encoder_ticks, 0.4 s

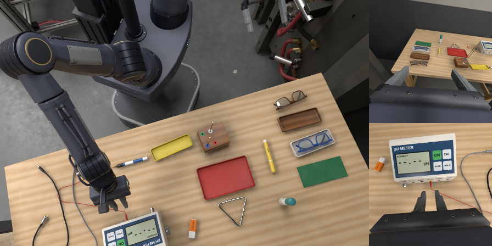R joints -37 -23 -97 113 -52 22 18, 207 -632 81, 32 -39 -87, -78 -63 0, 22. L joints -5 3 0 126 70 27 71, 446 77 241, 56 -68 -47, -76 -64 2, 110. Torso joints 453. Camera 396 -542 1022, -10 25 -96, 93 36 0
1632,1790,940,3334,1456,2299,2253,22,1990,2081,2046,3477,2847,2356,2850,110,453

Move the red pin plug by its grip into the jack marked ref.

1419,1750,721,3294,1334,2253,2362,22,1990,2082,2046,3478,2849,2356,2847,110,453
